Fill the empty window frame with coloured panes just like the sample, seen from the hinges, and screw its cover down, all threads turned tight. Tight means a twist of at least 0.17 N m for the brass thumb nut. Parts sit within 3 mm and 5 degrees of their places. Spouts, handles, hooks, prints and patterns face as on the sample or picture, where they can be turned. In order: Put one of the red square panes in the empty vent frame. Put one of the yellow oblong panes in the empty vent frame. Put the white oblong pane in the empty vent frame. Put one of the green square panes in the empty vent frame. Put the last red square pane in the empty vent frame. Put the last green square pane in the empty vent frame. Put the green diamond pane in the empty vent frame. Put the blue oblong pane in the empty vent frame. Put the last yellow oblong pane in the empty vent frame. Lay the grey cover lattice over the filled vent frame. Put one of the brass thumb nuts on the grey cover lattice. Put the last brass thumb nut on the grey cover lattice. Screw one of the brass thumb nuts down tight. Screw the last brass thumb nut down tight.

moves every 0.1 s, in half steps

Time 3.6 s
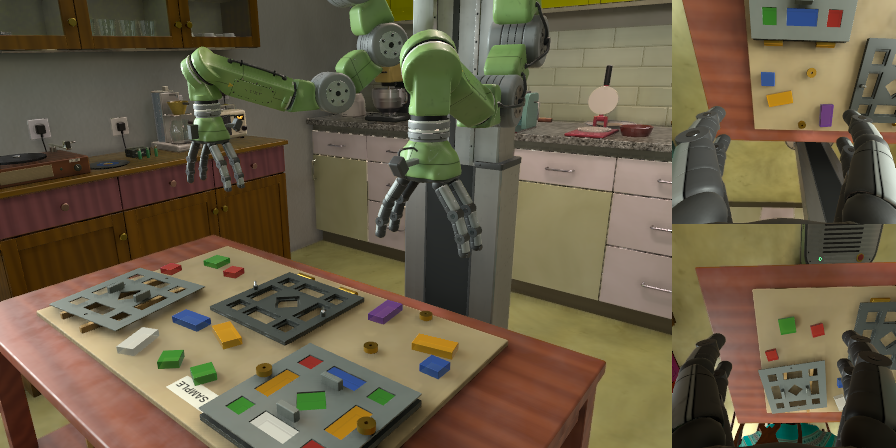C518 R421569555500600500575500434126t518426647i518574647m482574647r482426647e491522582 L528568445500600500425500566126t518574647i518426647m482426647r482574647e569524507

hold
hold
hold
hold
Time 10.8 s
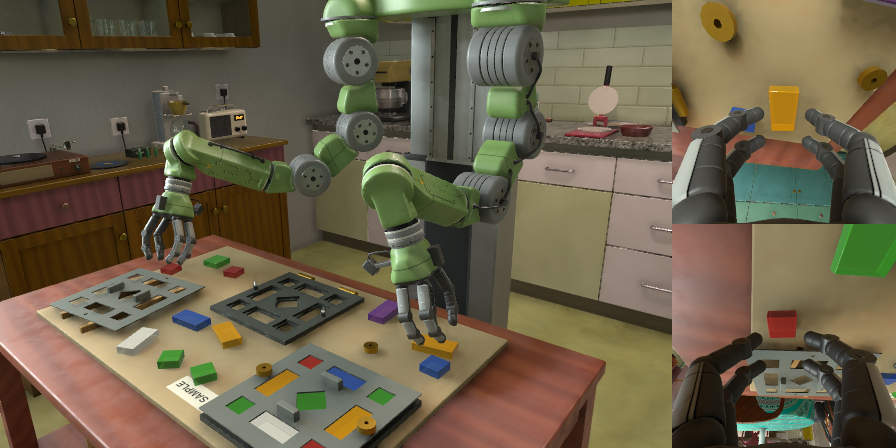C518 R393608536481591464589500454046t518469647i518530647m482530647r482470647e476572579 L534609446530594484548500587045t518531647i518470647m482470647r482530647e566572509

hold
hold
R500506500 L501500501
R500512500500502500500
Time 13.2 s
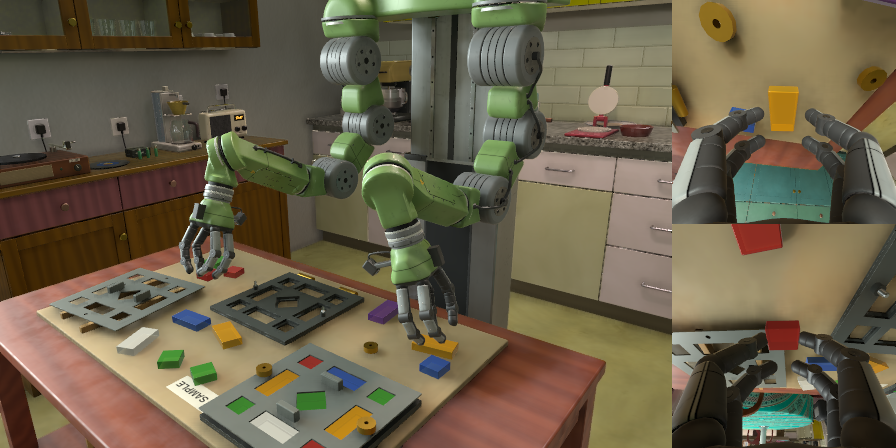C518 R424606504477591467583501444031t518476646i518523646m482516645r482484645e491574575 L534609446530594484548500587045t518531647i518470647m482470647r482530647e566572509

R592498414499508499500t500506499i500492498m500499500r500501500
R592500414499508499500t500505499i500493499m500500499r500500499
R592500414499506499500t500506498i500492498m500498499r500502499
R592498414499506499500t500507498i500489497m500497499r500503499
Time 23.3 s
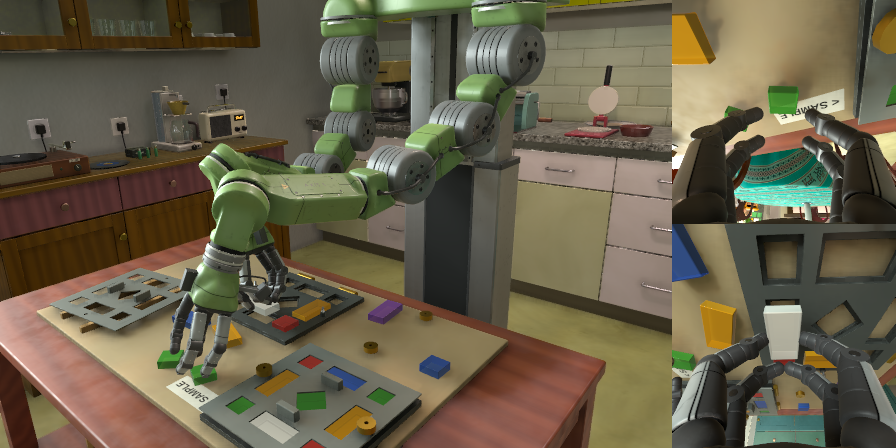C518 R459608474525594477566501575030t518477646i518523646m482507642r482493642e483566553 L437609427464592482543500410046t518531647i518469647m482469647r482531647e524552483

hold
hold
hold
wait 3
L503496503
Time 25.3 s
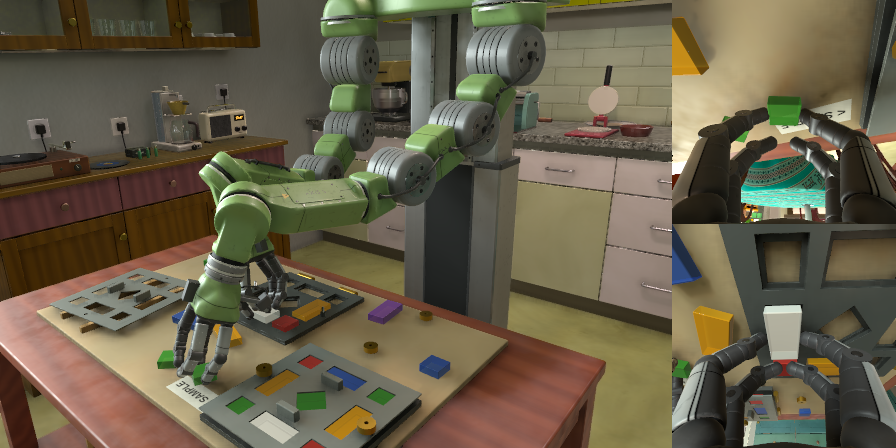C518 R459612474525594477566500575035t518474646i518525646m482510642r482490642e483567552 L437614428464591482543500410030t518523646i518477646m482487643r482513643e524553483

R503494503t500494500i500507500m500514503r500486503 L501490501t500487496i500518495m500510497r500491497
R503488503t500497501i500507501m500514504r500486504 L503480503t500487496m500505499
R501478504500498500500t500501501i500503501m500511503r500489503 L507466507
R498470510t500499501m500509502r500491502 L515460516501498501500i500519494
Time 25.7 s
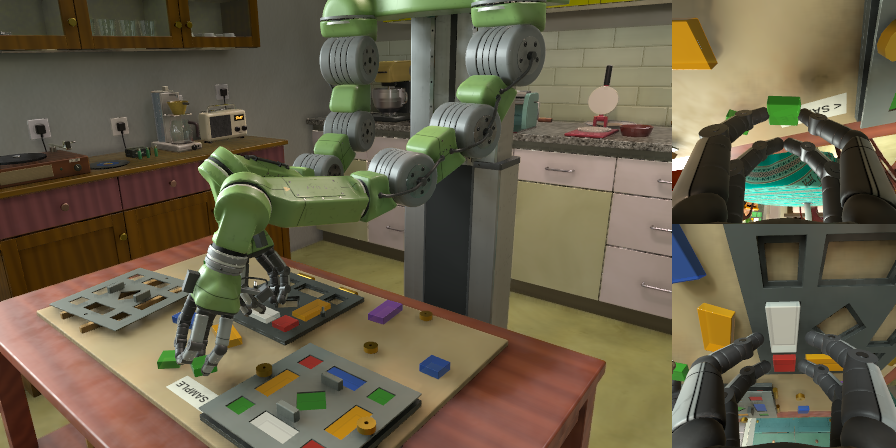C518 R459609474526594478566500575045t518471647i518532647m482525646r482475646e483566552 L438609429463591482544500410030t518522646i518476647m482493642r482507641e524554484

R491472528500496500500t500499500i500499500m500506501r500494501 L530462535501494501500
R481480550501494501500m500504500r500496500 L548472557500490500500
R472490576503490503500 L567486577500486500500
R463494595503488503500 L578494592500482500500
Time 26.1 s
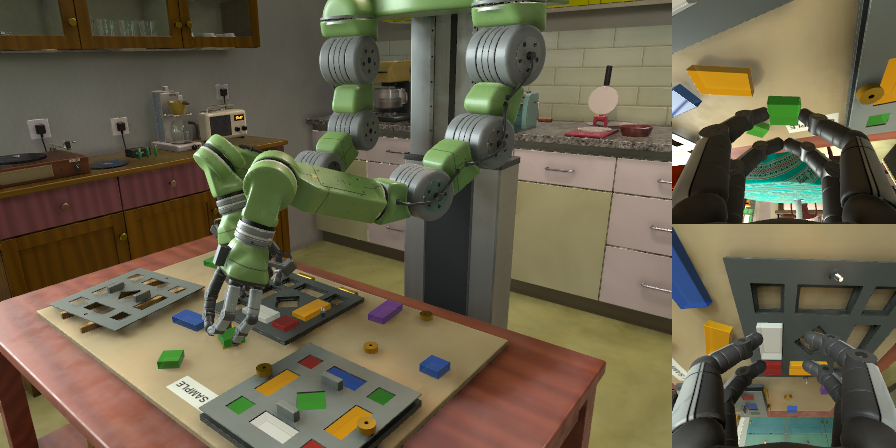C518 R454605487525595480561500579046t518469647i518531647m482530646r482470646e483566558 L449604441464591479551500414030t518522646i518476647m482493642r482507641e534563493

R457498606504486504500m500501500r500499500 L582500599501480499500
R456500608504484504500 L585500599501480499500
R454500609504484504500 L585502599501482499500
R456500608504486504500 L585502599501482499500
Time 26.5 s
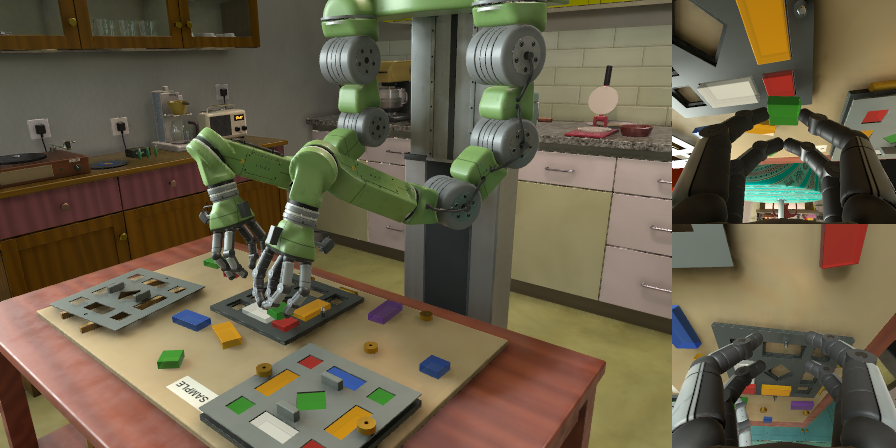C518 R444605510524596484553501585046t518469647i518531647m482531646r482469646e485566568 L467604462467591474563500422030t518522646i518476647m482493642r482507641e551573508

R459504605504486504500 L586502597501480499500
R463510595504486504500 L585502596501480499500
R471514574504490504500 L575506589501484499500
R480516549503494503500 L566510576501486499500
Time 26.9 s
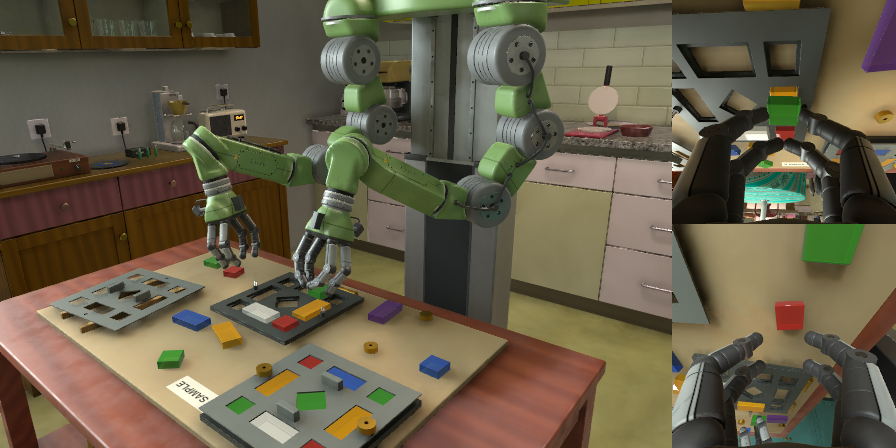C518 R437607528523596487546501589046t518469647i518531647m482531646r482469646e486565575 L484604482471591470572500431030t518522646i518476647m482493642r482507641e569576519

R491516525 L547514552501490499500
R497512508501498501500 L530518532501494499500
L515518516501496499500
L505512506
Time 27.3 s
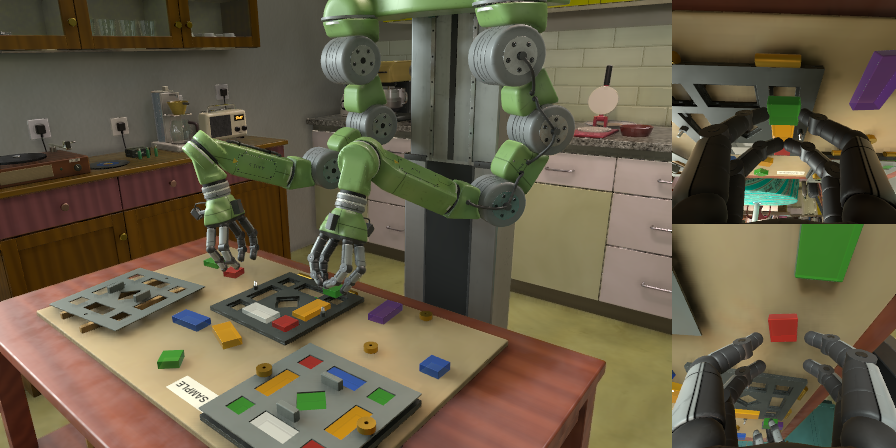C518 R436610530523597488544500590046t518469647i518531647m482531646r482469646e486567576 L490608488473591469575500434030t518522646i518476647m482493642r482507641e578577521

hold
hold
L501500501
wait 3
R503504500 L501498499512500492500
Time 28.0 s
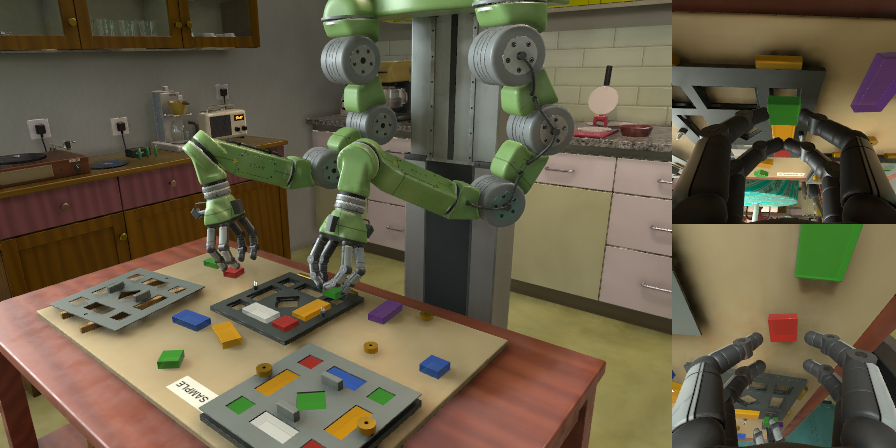C518 R436609530523597488544500590046t518469647i518531647m482531646r482469646e486567576 L489608488473591470575500434030t518522646i518476647m482493642r482507641e577577521

R503510500 L499498496523502484500
R503516500501500499500 L495500491533504477500
R501518499t500503500i500497500m500498500r500502500e500504500 L492502491538502473500e457484483
R500516500t500509500i500491500m500492500r500508500 L495504491530502477500
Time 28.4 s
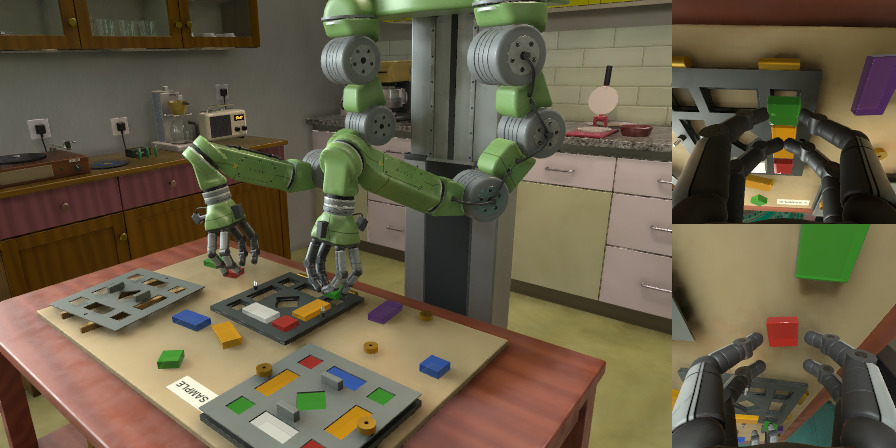C518 R436613530523597489544499590045t518470647i518530647m482530646r482470646e486569576 L489609487487599491574504433030t518522646i518477647m482493642r482507641e566572517

R501512501t500512500i500488500m500489500r500511500 L497508494522502482500
Rt500502500i500497500m500498500r500502500 L499514499512502492500
Rt500504498i500492497m500493498r500507498 L501516501t500491498i500514496r500499500
Rt500509496i500485495m500489496r500511496 L504514502t500497499i500505499m500501500
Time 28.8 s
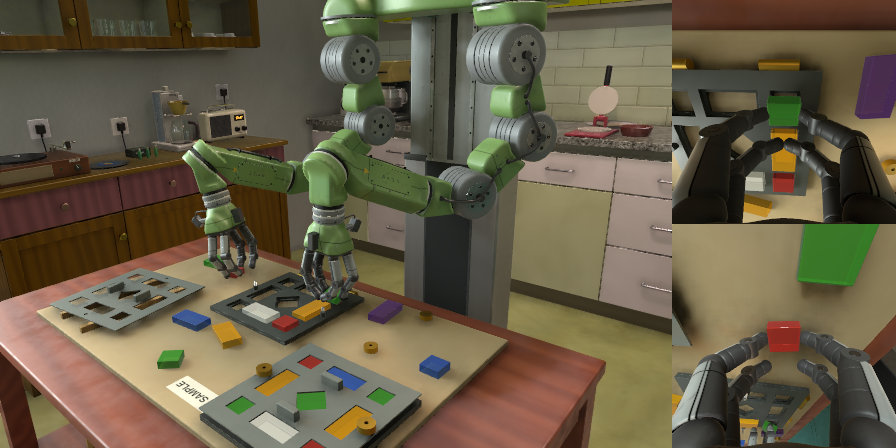C518 R436614530523597489544499590032t518476647i518524647m482523646r482477646e486569576 L488612486495600501574504433030t518523647i518477647m482493642r482507642e560570514

Rt500512495i500484494m500486495r500514495 L501510501t500500499i500499500m500499500r500501500
R500490500t500511496 Lt500501500i500499500m500498500r500502500
R499478499t500513497i500482495m500494499r500506499 Lt500502500i500498500m500497500r500503500
R497468494500504500500 Lt500502500i500498500m500496501r500504501
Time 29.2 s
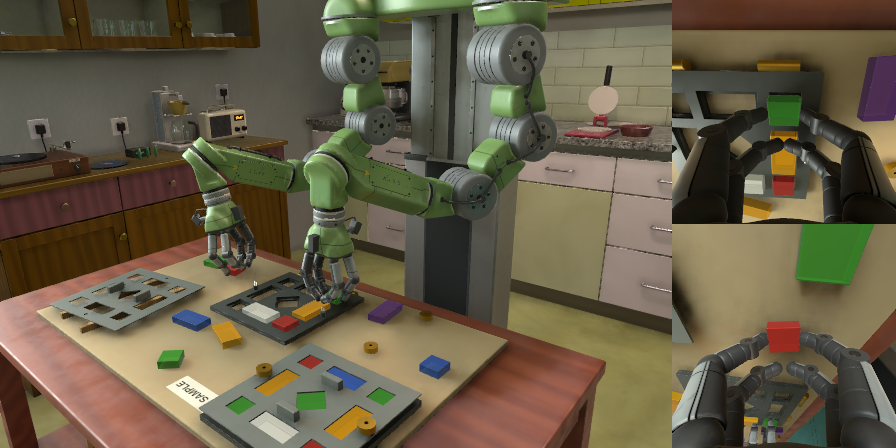C518 R436612530523597489544500590030t518477646i518523646m482509641r482491641e486568576 L488613487495600501574504433034t518524647i518474647m482493641r482508641e560570514

R495462489500512500500i500483495 L503502500t500505500i500495500m500489503r500511503
R496464479500526500500 L503494500t500505500i500496500m500480505r500519505
R498472469500540500500 L503484500t500502500i500499499m500476505r500524506
R501484460500554500500 L501472499m500480504r500523505
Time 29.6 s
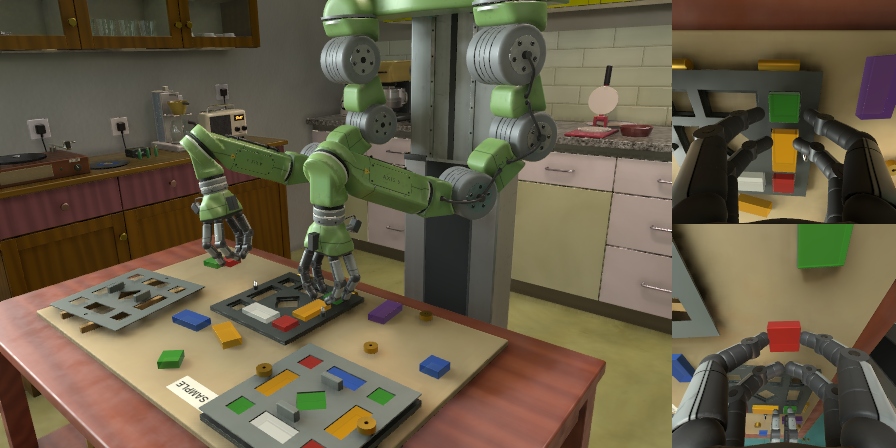C518 R435606525521597485560499580030t518478647i518524647m482508642r482492642e485564574 L488611486495600501574504433043t518529647i518471647m482476645r482523645e560570514

R506492453499566501500 L493464496499502501500t500501500i500499500m500492501r500513502
R511498451499572501500 L475466482496508504500t500502500i500498500m500499500r500502500
R519500450500572500500 L454474469491516508500m500502500r500496500
R526498451500572500500 L431486453487526512500
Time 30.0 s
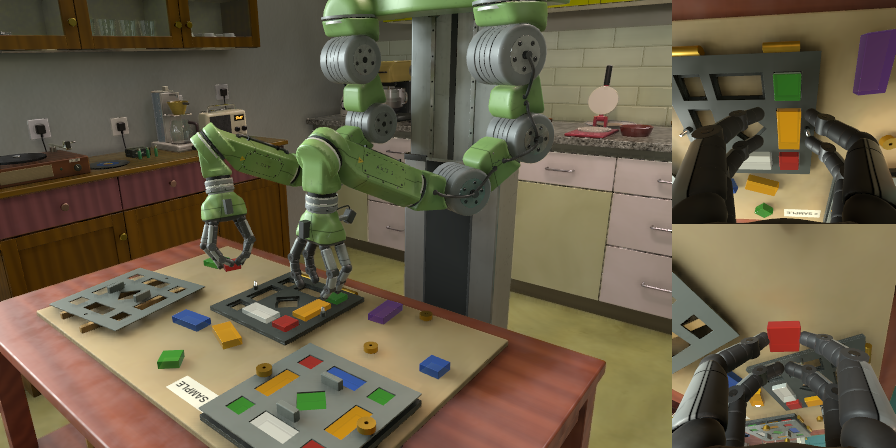C518 R437605514511597477591500540030t518478647i518524647m482508642r482492642e488566574 L483605483492600498570504428045t518531647i518470646m482468646r482533647e555567512

R533498453499572501500 L411494438484532515500
R545498460499572501500 L402498431482534519500
R556498469499572499500 L398498426482536522500
R568498485499572499500 L399498425485538525500
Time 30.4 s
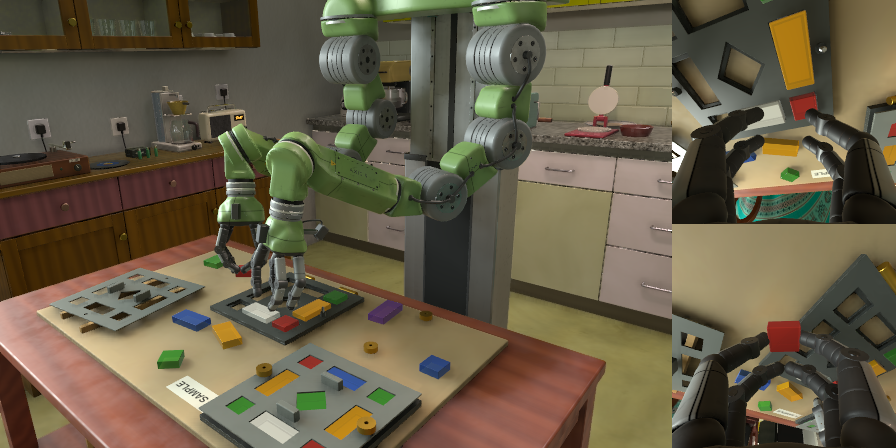C518 R445605505497597475599500488030t518478647i518524647m482508642r482492642e496567577 L461605468479597491549503413045t518531647i518469646m482469647r482531647e542567505

R576500499500572500500 L398498423486538526500
R573502514500566500500e541466549 L396498425486536526500e474492475
R563506520499556499500 L396498425488536528500
R547512524499538499500 L402502428491534525500
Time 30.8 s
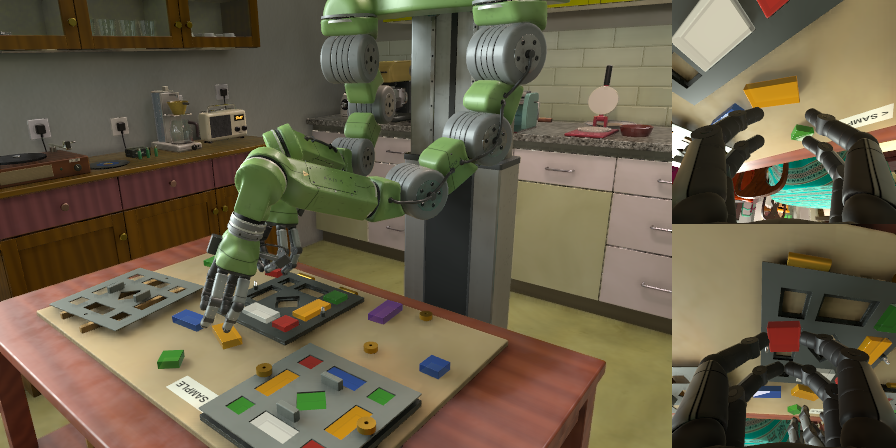C518 R459605507485597479582500443030t518478647i518524647m482508642r482492642e504562587 L438605452460591492523502403045t518531647i518469646m482469647r482531647e530562494

R532516522499524499500 L410506434492532524500
R517516515501512499500 L432512448495524521500
R507510504 L454514463495516515500
R503504503 L479512481497508508500
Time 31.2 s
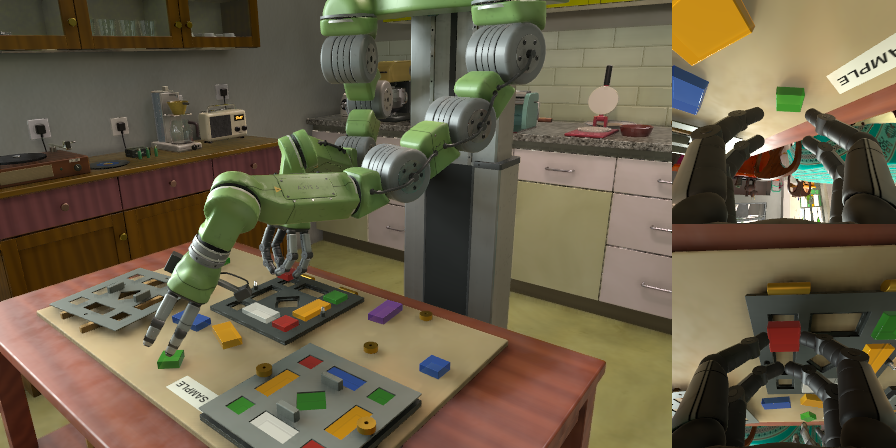C518 R463609510483597481575500434030t518478647i518524647m482508642r482492642e506563591 L422607441447585498504501400045t518531647i518469646m482469647r482531647e521551484

L495508494
R503500503 L501504501500500503500
hold
hold
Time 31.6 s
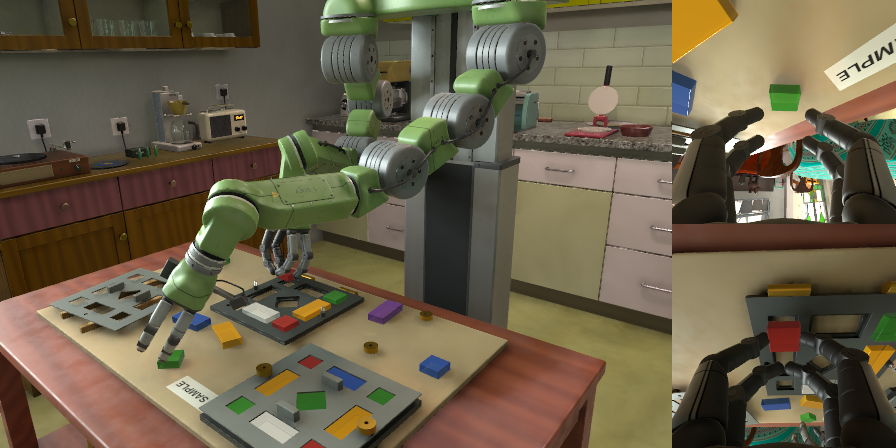C518 R464609510483597481575500434030t518478647i518524647m482508642r482492642e506563591 L421608440446584498503500400045t518531647i518469646m482469647r482531647e520550483

hold
hold
hold
R501502501 L501504501
R500506503 L501510501500502500500
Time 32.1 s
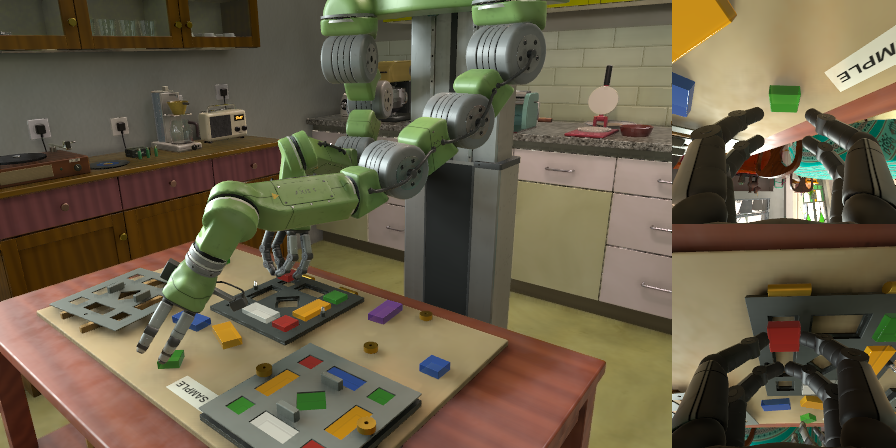C518 R463610510483597481575500434030t518478647i518524647m482508642r482492642e506563591 L421609440446584499503500400045t518531647i518469646m482469647r482531647e520550483

R499512501499502501500 L501516501
R500514500t500509497i500486496 L501518499t500497500i500503500m500503500r500497500
R503510500500500500500t500503499i500495499 L503516500t500492500i500508500m500509500r500491500
R503506500t500499500i500501500m500501500r500499500 L503510500499500501500t500488500i500512500m500512500r500488500
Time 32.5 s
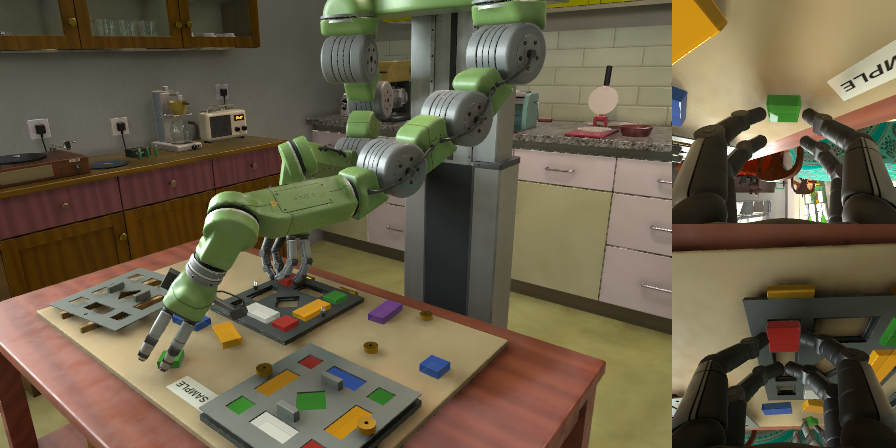C518 R463612510483597481575500433031t518477647i518524647m482508642r482492642e506564591 L421613440446584499502500400035t518525647i518474647m482474647r482526647e519549483

Rt500499500m500502500r500498500 Lt500497499i500505499m500505499r500494499
Rt500499500i500502500m500503500r500497500 Lt500494498i500510497m500510497r500490497
Rt500498500i500503500m500503500r500497500 L501502501t500489496i500517494m500513495r500486494
R501502501t500494500i500506500m500509502r500491502 L501498501m500513495r500487495
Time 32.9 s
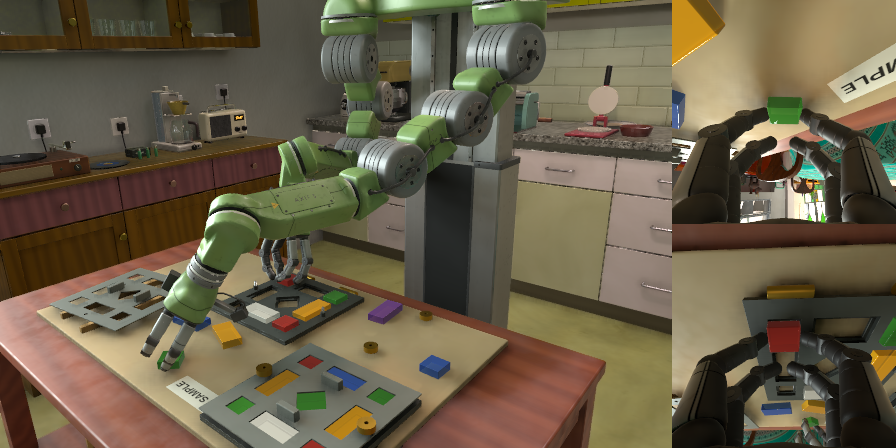C518 R463612510483597481575500433034t518476647i518526646m482511642r482489642e506564591 L421613440445584499503500400030t518523646i518477646m482487643r482512643e519549483

R501496501t500493500i500508500m500514503r500486503 L501490501t500487496i500517495m500509497r500491497
R501488501t500493500i500508501m500514504r500486504 L503482503
R497478497t500498500i500504501m500510503r500490503 L505470509500504500500
R487472493t500499500i500502500m500508502r500492502 L509466519500508500500m500501500
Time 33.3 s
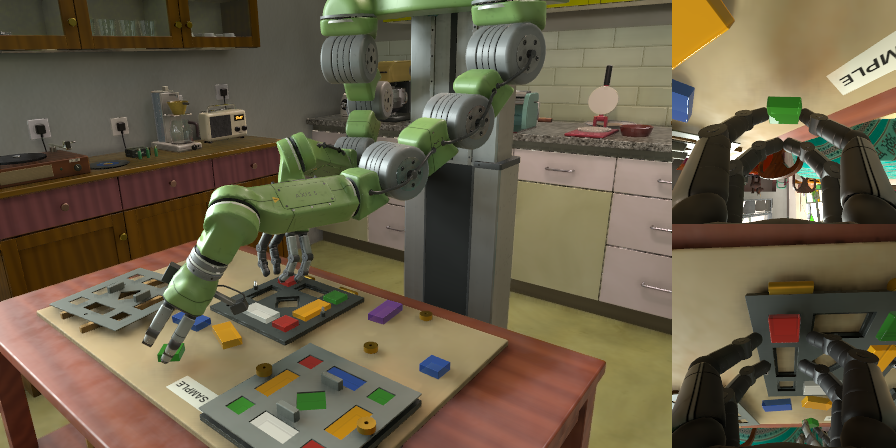C518 R462609510483597481575500434049t518469647i518533647m482526646r482474646e506563591 L422609441445584500501500400030t518523646i518477646m482492641r482507641e520550484

R464472488503498497500t500495500i500505500m500511501r500489501 L518468543500518500500
R435480490506496495500i500503500 L530476567500528500500
R404488506507494493500i500502500 L540488592500540500500
R385496529510492493500 L545496609500550500500
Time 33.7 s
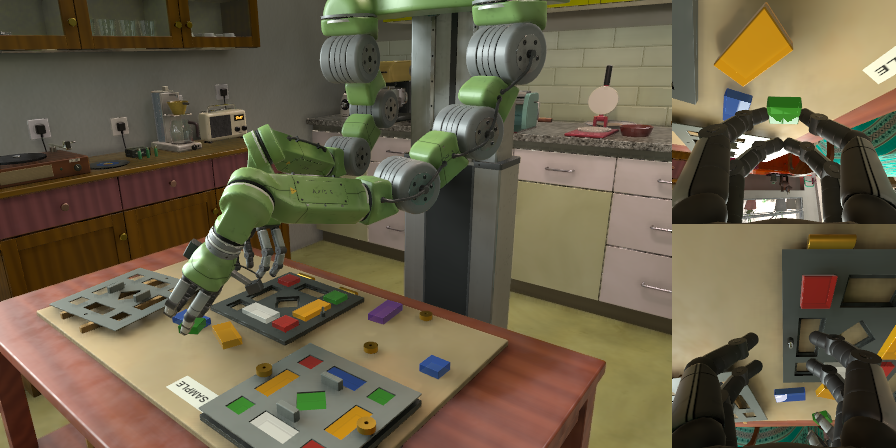C518 R446606510488598485577499436056t518464647i518536647m482535647r482465647e500561581 L428605457447584511478499403030t518523646i518477646m482492642r482507641e526559489

R388498559510492493500 L549500619501554499500
R400498586510492493500 L549500622501556499500
R419498604511492495500 L545502612501550499500
R434498608513490493500 L538504596503544500500
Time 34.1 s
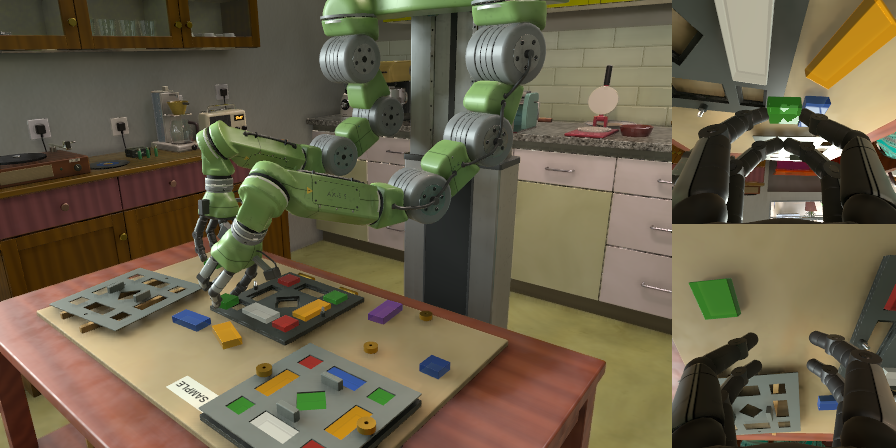C518 R426606528495600492581499441056t518464647i518536647m482536647r482464647e492559577 L438606482455584530444499417030t518522646i518477646m482492642r482507641e534566498

R452504603513492493500 L528506567503532500500
R465508594511492495500 L519508540501520499500
R482516574510494496500 L509510519501510499500
R494518549507496499500 L504506507
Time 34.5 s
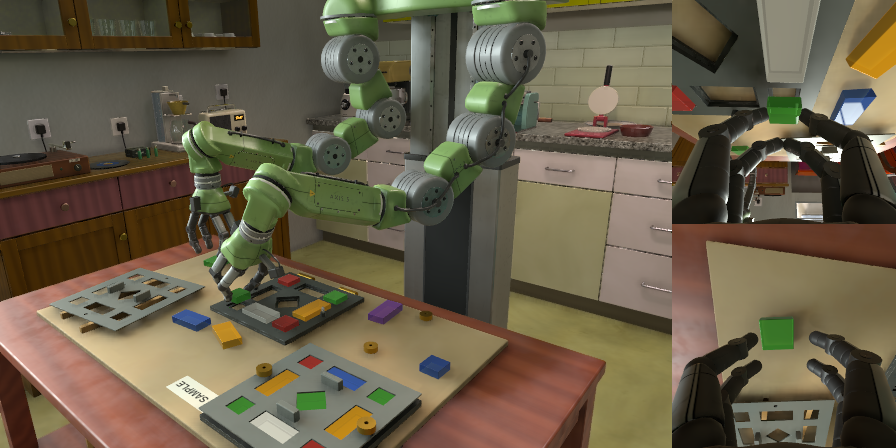C518 R419608547500600498584499446056t518464647i518536647m482536647r482464647e488559579 L441608490459584536434500425030t518522646i518477646m482492642r482507641e536568501

R502516526506498500500
R504512510 L503500500
R503506503
hold
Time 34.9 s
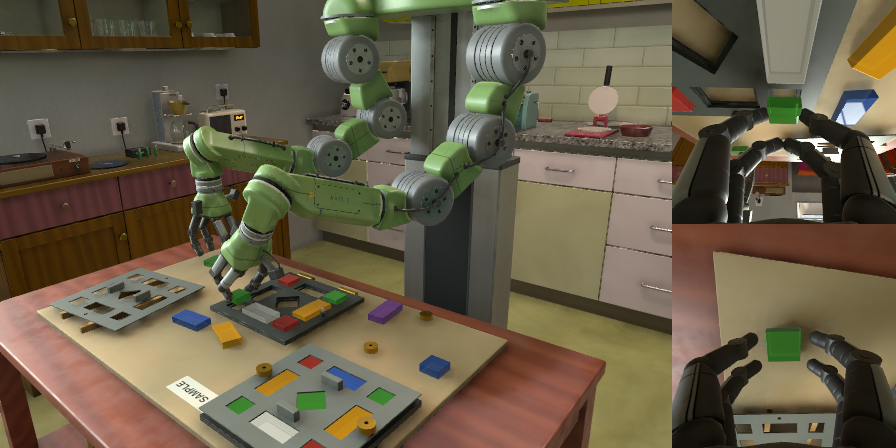C518 R419611549500600500584500446056t518464647i518536647m482536647r482464647e489560580 L441608490459584536434500425030t518522646i518477646m482492642r482507641e535568500

hold
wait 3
R501504499 L500498503493502490500
R501510499 L496498507485504478500
R500516500 L490496510478504468500
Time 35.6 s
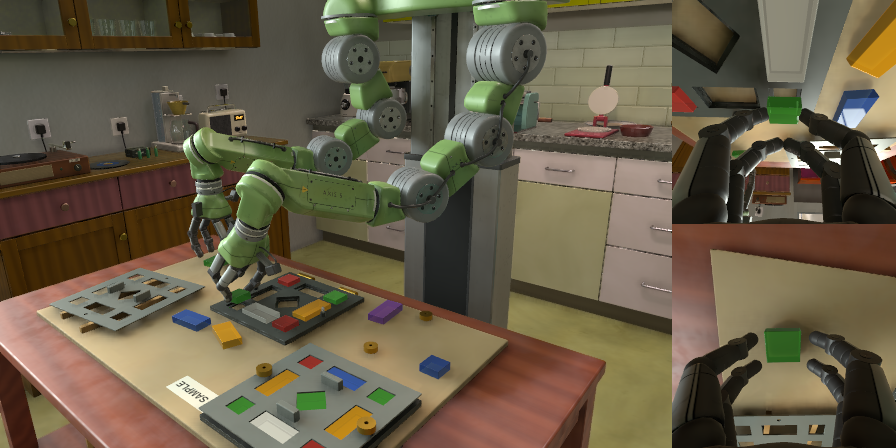C518 R419612548500600500584500446056t518464647i518536647m482536647r482464647e489561580 L441608490466588532433501426030t518522646i518477646m482492642r482507641e532565501

R500518500t500503500i500497500m500497500r500503500 L490500510474506461500
R501516501t500508500i500491500m500491500r500509500 L493502507478504468500
R503510500t500506500i500495500m500495500r500505500 L496506507484504480500
R503504500t500505499i500493498m500493498r500507498 L501512504490502490500
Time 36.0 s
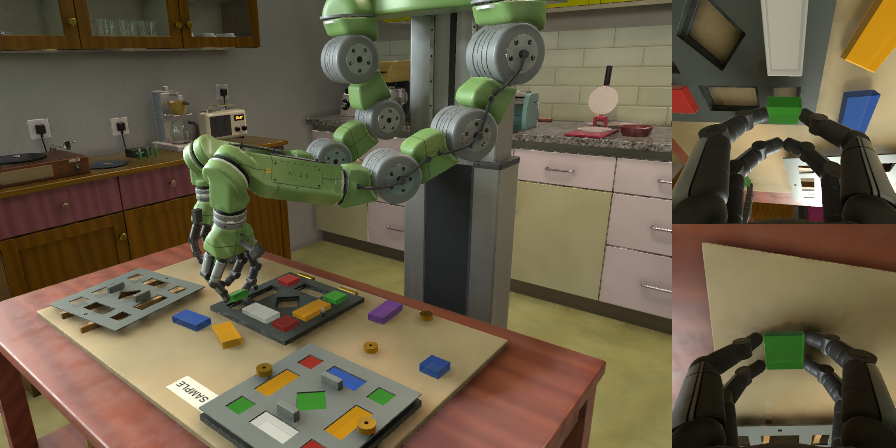C518 R419616549500600500584500446045t518470647i518531647m482530647r482470647e489562580 L439610491488598519431506428030t518522646i518477646m482492642r482507641e520556503

Rt500508498i500487497m500487497r500513497 L504514502t500491497i500514496
Rt500512497i500482495m500482495r500518495 L503512500t500497499i500505499r500499500
R503496500i500484496 L503508500t500501500i500499500m500499500r500501500
R501488501m500484496 Lt500501500i500499500m500498500r500502500
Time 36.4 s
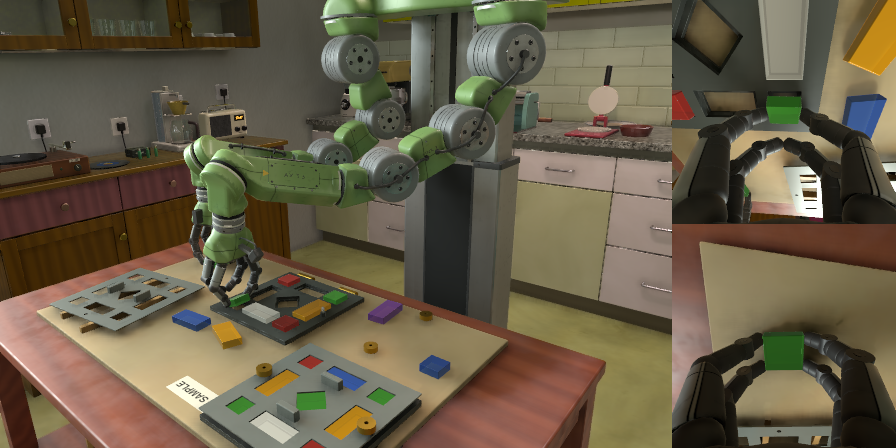C518 R419616548500600500584500446041t518472646i518528646m482528646r482471646e489562580 L440612491490598517431505428032t519523646i518475647m482492642r482507642e520556503

R501478499 Lt500502500i500499500m500497500r500502500
R504468493500502500500 Lt500503500i500499499m500497500r500503500
R509460483500506500500 L503498500t500507501i500495500m500492502r500509502
R524464464500516500500 L503488500t500508501m500487504r500515504
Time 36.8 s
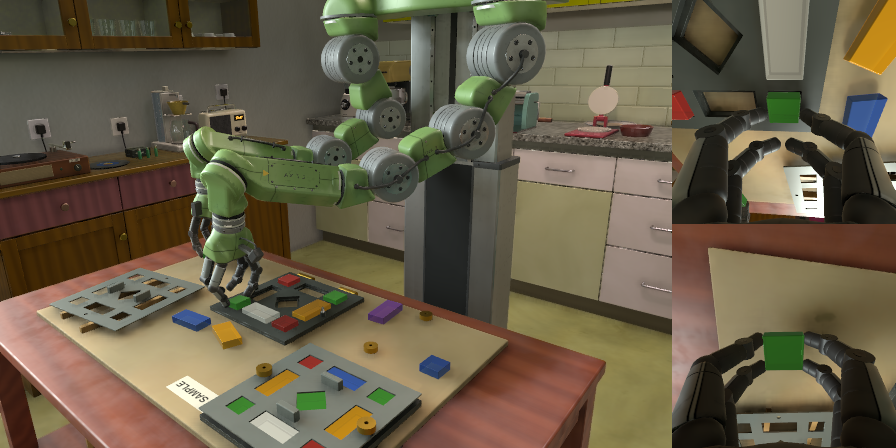C518 R419610547500600500583500444041t518472646i518528646m482528646r482472646e489560579 L439612491490598517431505428037t519526646i518473646m482488642r482511642e520557503

R540472443500524500500 L503476500t500508501i500497500m500486504r500515504
R559484423499532499500e513494488 L503460497t500502500i500501500m500489503r500511503
R571492409499540499500e512502483 L506452492i500499500m500491501r500509501e496492496
R578498402500544500500e509500480 L512456475e495490483
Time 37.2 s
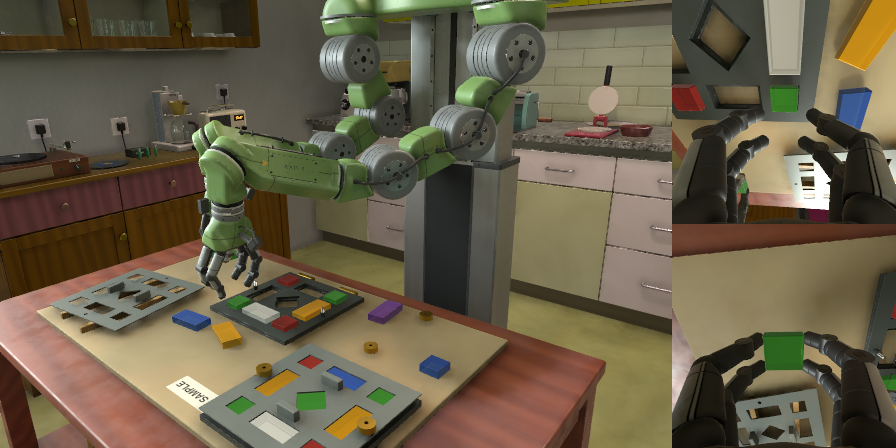C518 R430606531500600500568500427041t518472646i518528646m482528646r482472646e491558577 L440605491490598517431505428045t519532647i518471646m482473646r482526646e519555503

R581498399500544500500e508500476 L518466452m500496500r500504500e499488473
R584498402499544499500e502502484 L528480427e507486466
R585500404499544499500 L537494411
R586498405499544499500 L540498402
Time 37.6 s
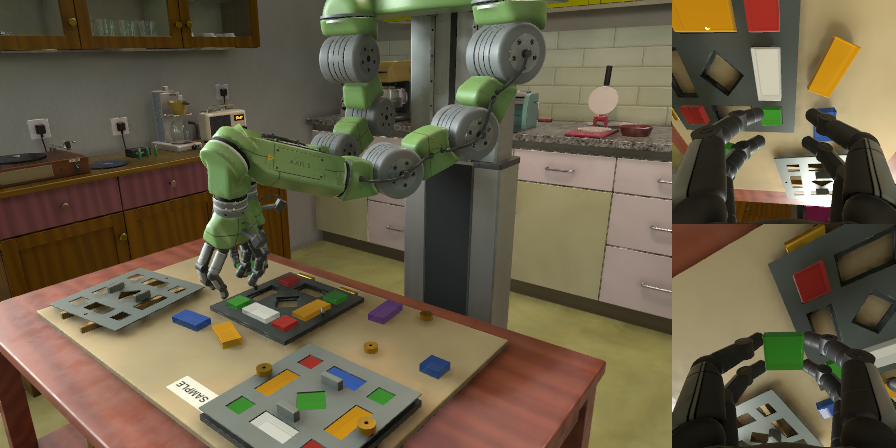C518 R448606510499600501541501409041t518472646i518528646m482528646r482472646e493557571 L445601476490598517431505428046t519531647i518469646m482470646r482530646e521553496

R585498409499544499500e503492459 L540500399
R577502419497540500500 L540500402
R566506433497534500500 L535504412
R547510453499524499500 L528506433
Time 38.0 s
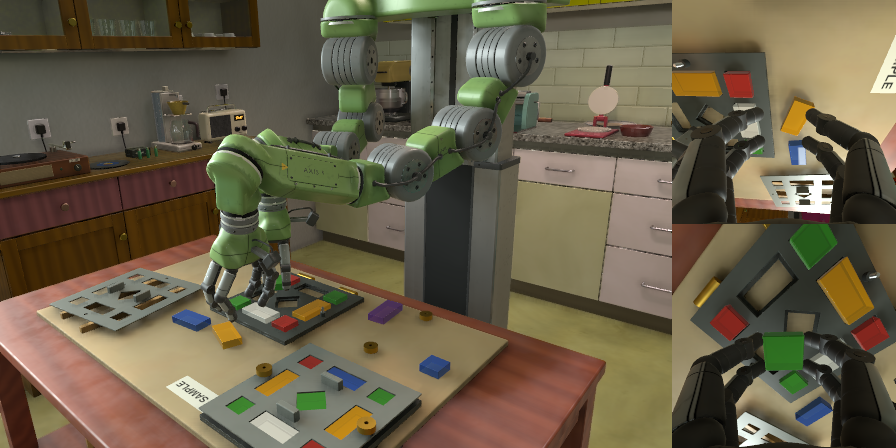C518 R464607493499600501513501401041t518472646i518528646m482528646r482472646e494555563 L452601455490598518431506428046t519531647i518469646m482470646r482530646e523552486

R531514474499514499500 L520508457
R514512489 L511506479
R506508500499502499500 L503504494
R501504501
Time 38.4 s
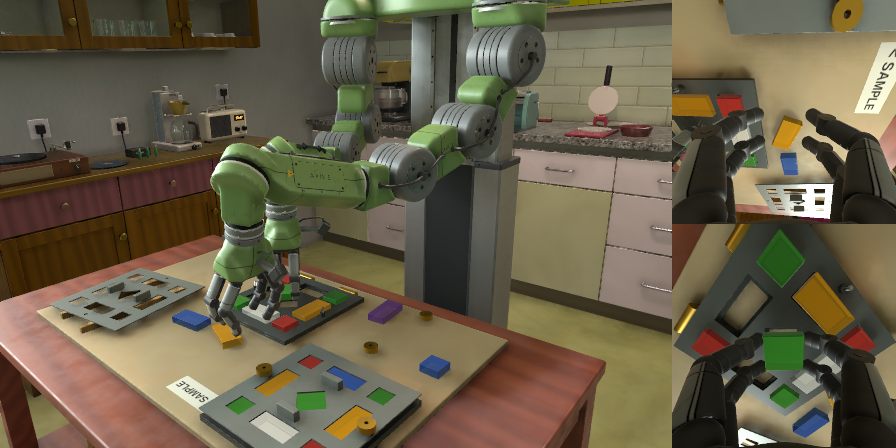C518 R468610489500600501506501400041t518472646i518528646m482528646r482472646e495555561 L455603449490598518431506428046t519531647i518469646m482470646r482530646e524551483

L501498501
hold
R501498501
hold
hold
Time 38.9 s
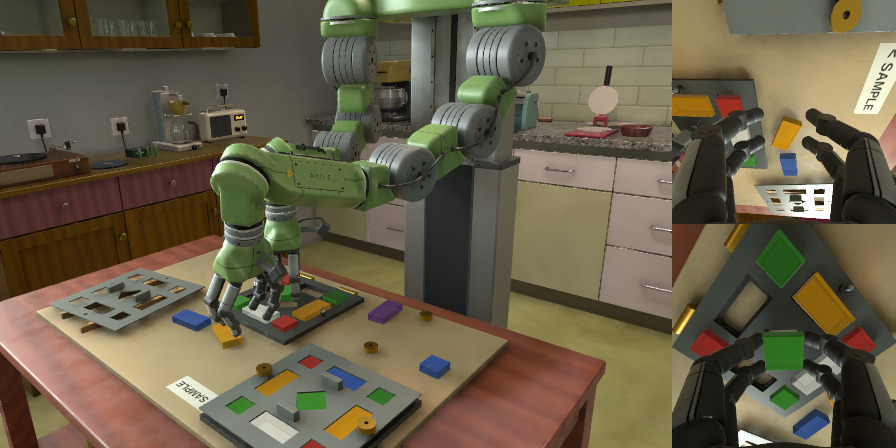C518 R468610489500600500506500400041t518472646i518528646m482528646r482472646e495555561 L455603449490598517431505428046t519531647i518469646m482470646r482530646e524551483

R500502503
R500506503
R500512503
R500514503t500508498i500489497m500488497r500513497
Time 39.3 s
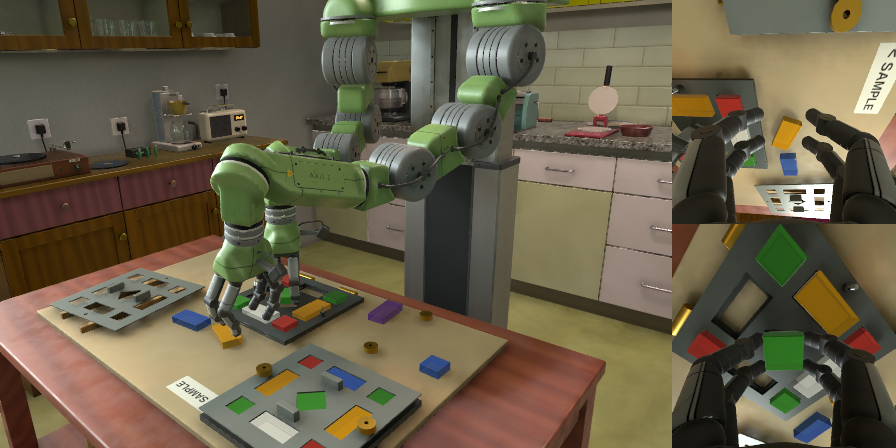C518 R467612489500600500506500400041t518472646i518528646m482528646r482472646e495556561 L455603449490598517431505428046t519531647i518469646m482470646r482530646e524551483

R501512501t500503499i500496499m500496499r500504499
R501506501t500499500i500501500m500501500r500499500
Rt500499500i500501500m500501500r500499500
Rt500498500i500502500m500502500r500498500
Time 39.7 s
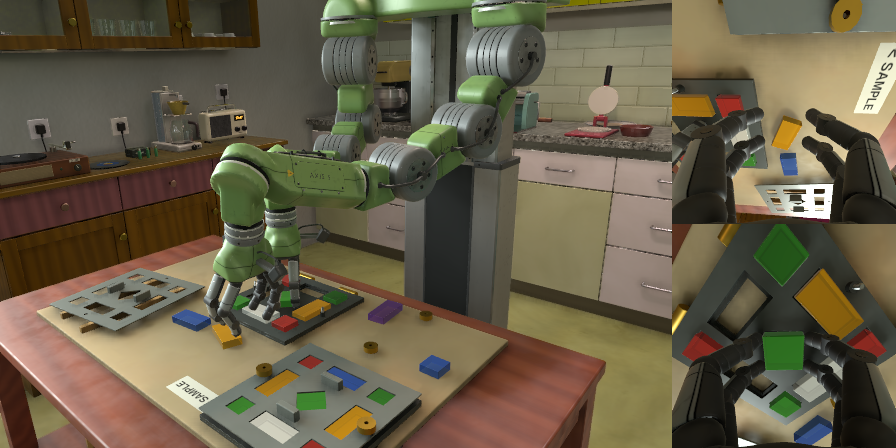C518 R467613489500600500506500400044t518470646i518530646m482530646r482470646e495557561 L455603449490598517431505428046t519531647i518469646m482470646r482530646e524551483

Rt500498500i500502500m500502500r500498500
Rt500497500i500503500m500503500r500497500
R501494501t500498500m500503500r500497500
R501488501r500497500
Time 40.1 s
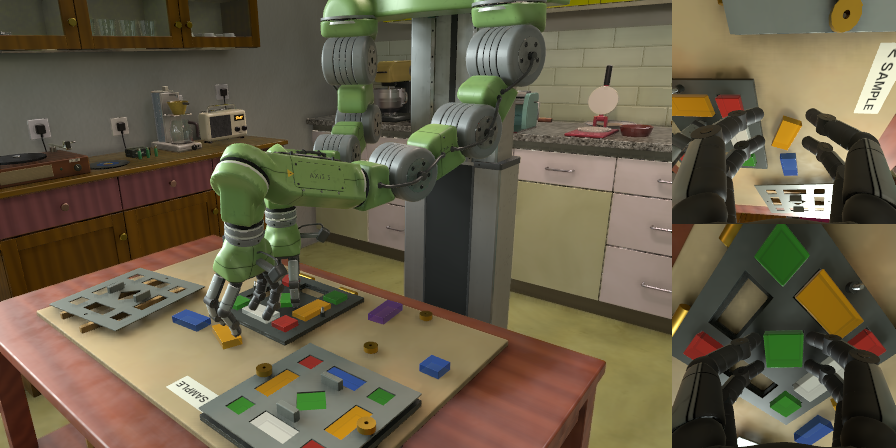C518 R467613489500600500506500400050t518467646i518533646m482532646r482467646e495557561 L455603449490598517431505428046t519531647i518469646m482470646r482530646e524551483

R500480500499502501500r500499500
R493478498499504501500t500502500i500498500m500498500r500502500
R473480492500512500500t500503500i500496500m500496500r500504500
R452484484500522500500t500502500i500499500m500499500r500501500
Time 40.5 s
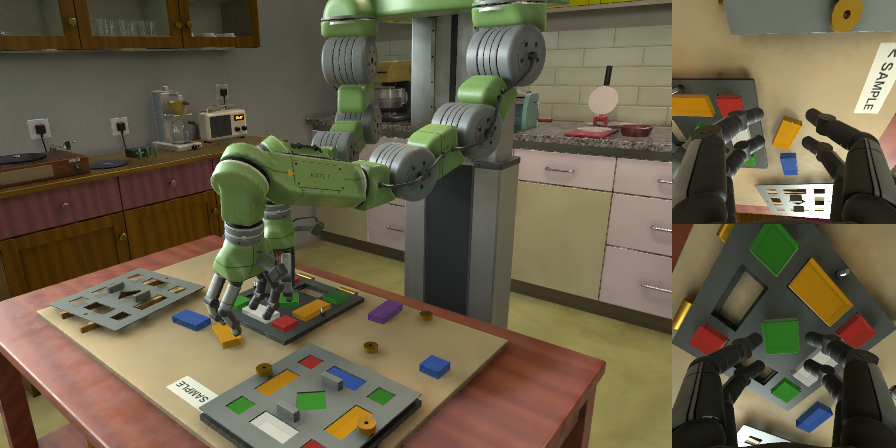C518 R463609488500600500500500400046t518469646i518531646m482531646r482469646e493555560 L455603449490598517431505428046t519531647i518469646m482470646r482530646e524551483

R429490474500532500500t500503500i500496500m500496500r500504500 L501500501
R409496468500540500500t500499500i500500501m500500501r500500501
R396498466500544500500t500499500
R394498466499546501500r500499500
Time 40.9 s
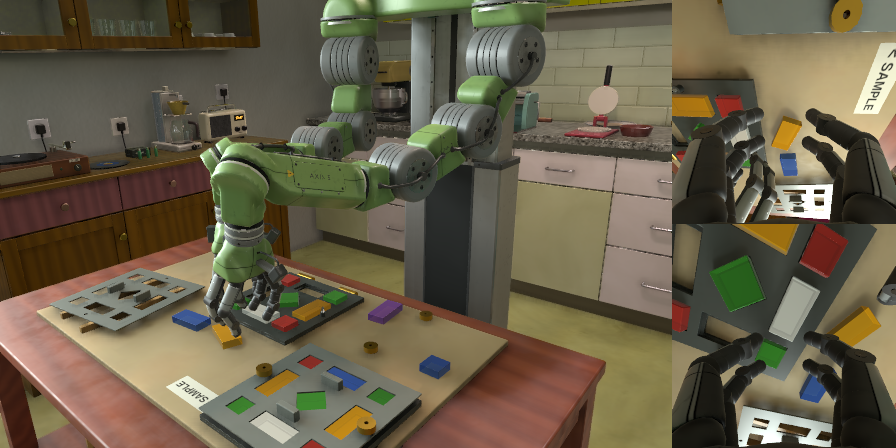C518 R443608481501600501470501404045t518469646i518530647m482530647r482469647e483550549 L455603449490598517431505428046t519531647i518469646m482470646r482530646e524551483

R399500466499546501500i500501500m500501500
R409502468499542501500
R429504477497532503500
R452506484497522503500
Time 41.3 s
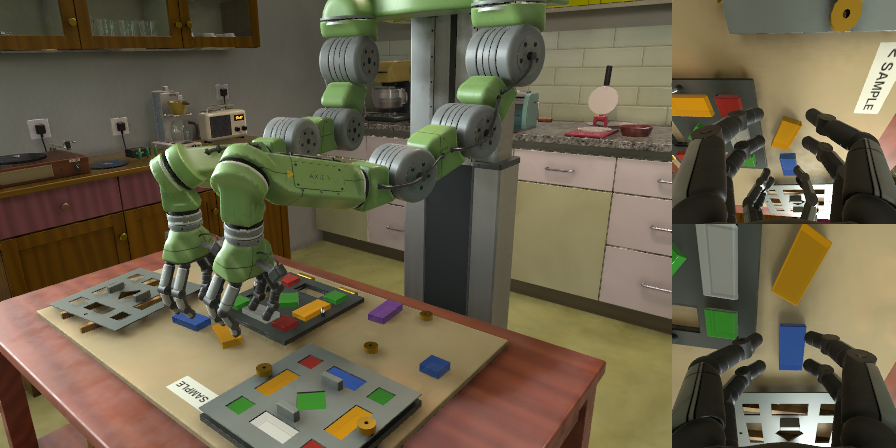C518 R426609475501600500446501416046t518469646i518531647m482531647r482469646e471543539 L455603449490598517431505428046t519531647i518469646m482470646r482530646e524551483

R476508492
R493504498500504503500
R501502501
R503500500499500501500
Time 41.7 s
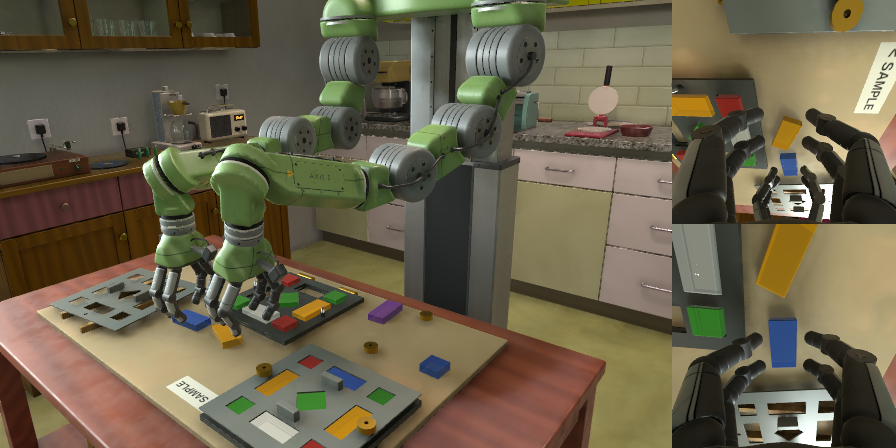C518 R423611474500600500443500418046t518469646i518531647m482531647r482469646e469543537 L455603449490598517431505428046t519531647i518469646m482470646r482530646e524551483

hold
hold
R503498503
hold
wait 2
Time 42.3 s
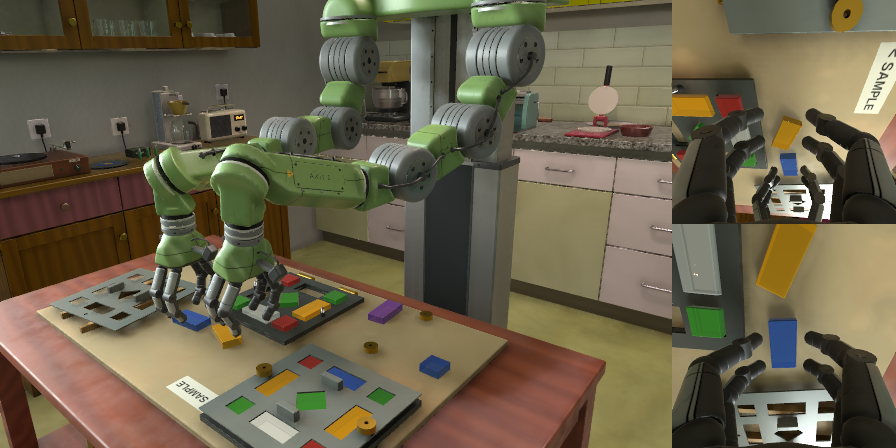C518 R423611474500600500443500418046t518469646i518531647m482531647r482469646e469543537 L455603449490598517431505428046t519531647i518469646m482470646r482530646e524551483

R503504503
R503510503
R503516503
R503518503t500502500i500497500m500497500r500502500
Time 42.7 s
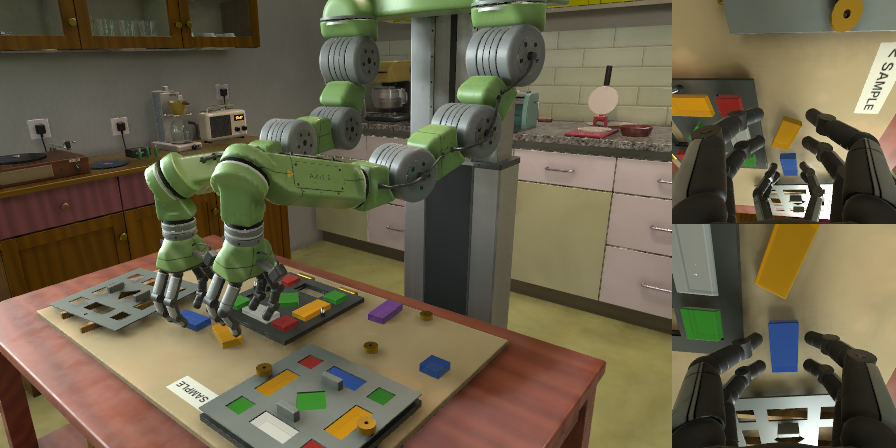C518 R424613474500600500443500418046t518469646i518531647m482531647r482469646e469544537 L455603449490598517431505428046t519531647i518469646m482470646r482530646e524551483

R503516503t500508500i500491500m500491500r500508500
R501510501t500511500i500488500m500488500r500512500
R501504501t500501500i500497499m500497499r500503500
Rt500503499i500493498m500493498r500506498
